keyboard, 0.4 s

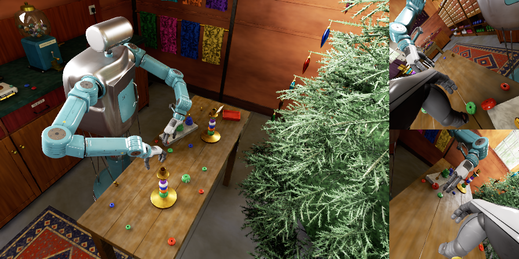R -142 903 806, 0 100 0, 70 0 71, 62, tips 15 8 124, 23 85 126, 6 85 125. L -82 925 1001, 0 100 0, 52 0 85, 58, tips 15 -11 124, 23 -83 125, 7 -84 125. Base. Camera 1010, 4 64 77, 100 -6 0

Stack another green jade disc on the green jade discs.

R> a4 f3 s31 e5 L> f31 s3
